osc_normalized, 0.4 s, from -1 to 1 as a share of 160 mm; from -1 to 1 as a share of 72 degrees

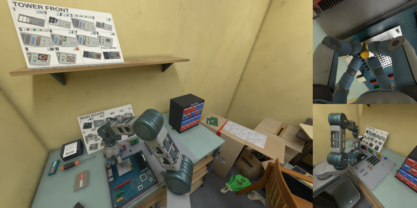R 517 137 85, 0 0 -100, -94 -34 0, 23, tips 0 -21 157, 21 0 157, 0 21 157, -22 0 157. Base. Camera 19 118 739, 76 -44 -48, -50 -87 0

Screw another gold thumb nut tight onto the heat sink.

[0.000, 0.000, 0.000, 0.000, 0.000, 0.000, 0.95, 0.000, 0.082, -0.022, -0.103, 0.000, -0.039, 0.000, -0.103, -0.039, 0.109, 0.000, -0.039, 0.000, 0.000, 0.000]
